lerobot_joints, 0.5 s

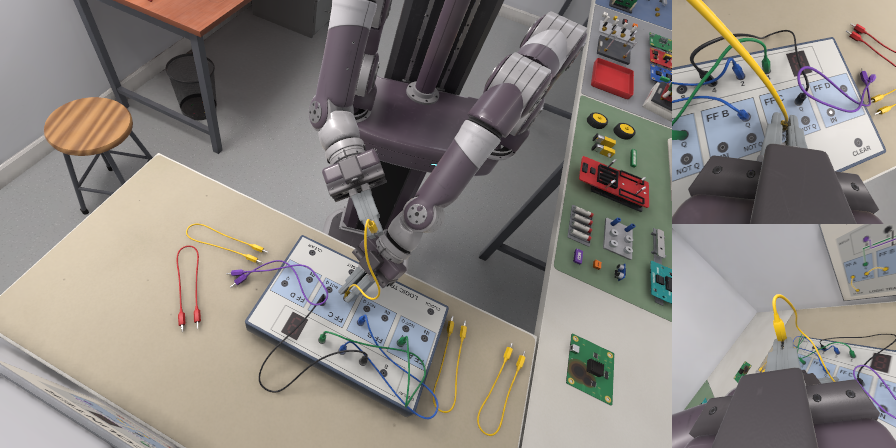R joints 2 0 22 129 136 53 -135, 493 -81 299, 81 52 -26, 40 -82 -41, 2. L joints -27 7 75 56 78 9 -88, 513 -85 82, 49 -43 -76, -66 -75 0, 11. Torso joints 713. Base. Camera 844 -139 806, -56 -1 -83, -20 97 12
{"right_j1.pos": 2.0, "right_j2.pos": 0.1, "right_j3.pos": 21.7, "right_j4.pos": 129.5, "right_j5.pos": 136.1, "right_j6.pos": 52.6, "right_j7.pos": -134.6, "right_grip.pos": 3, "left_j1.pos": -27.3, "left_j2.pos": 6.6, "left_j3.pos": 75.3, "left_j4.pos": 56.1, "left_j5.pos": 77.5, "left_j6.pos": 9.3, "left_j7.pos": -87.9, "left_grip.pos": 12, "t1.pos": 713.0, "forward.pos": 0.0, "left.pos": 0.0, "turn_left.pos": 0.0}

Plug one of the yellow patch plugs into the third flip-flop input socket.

{"right_j1.pos": 2.0, "right_j2.pos": 0.1, "right_j3.pos": 21.6, "right_j4.pos": 129.4, "right_j5.pos": 136.1, "right_j6.pos": 52.5, "right_j7.pos": -134.5, "right_grip.pos": 0, "left_j1.pos": -27.3, "left_j2.pos": 7.1, "left_j3.pos": 77.1, "left_j4.pos": 54.6, "left_j5.pos": 78.0, "left_j6.pos": 9.1, "left_j7.pos": -88.5, "left_grip.pos": 0, "t1.pos": 712.5, "forward.pos": 0.0, "left.pos": -0.1, "turn_left.pos": 0.0}
